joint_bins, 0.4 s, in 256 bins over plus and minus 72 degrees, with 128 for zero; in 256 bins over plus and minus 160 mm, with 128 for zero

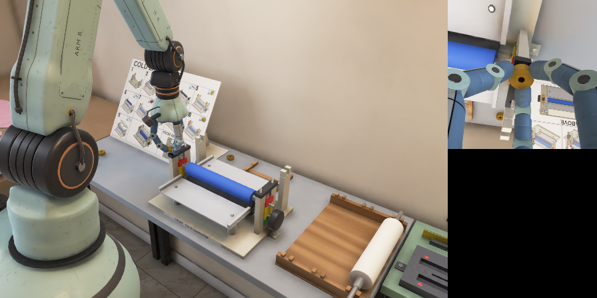R joints -16 10 128 -4 34 -54, 337 97 153, 0 0 -100, 29 96 0, 18, tips 0 -18 146, 14 8 146, -14 9 147. Torso joints 279. Base. Camera -254 -571 644, 67 55 -49, 63 -77 0

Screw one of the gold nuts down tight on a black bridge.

128 128 128 127 127 220 6 128 127 129 128 129 128 127 127 128 128 128 128 128
